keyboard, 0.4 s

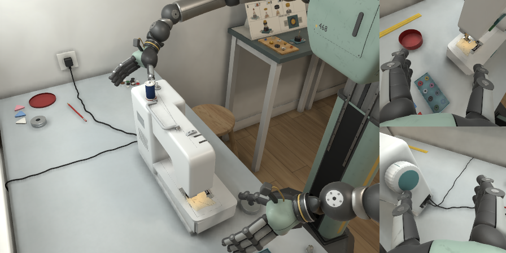R -196 576 944, -38 50 -78, -90 0 44, 126, tips 0 -76 145, 23 74 147, 0 74 147, -23 73 146. L 125 643 438, -76 61 22, 28 0 96, 126, tips 0 75 145, 23 -74 147, 0 -74 147, -23 -74 147. Base. Camera 1553, 1 63 78, 100 -1 0

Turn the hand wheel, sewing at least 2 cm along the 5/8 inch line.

R> a36 r25 s21 L> a2 f1 s1
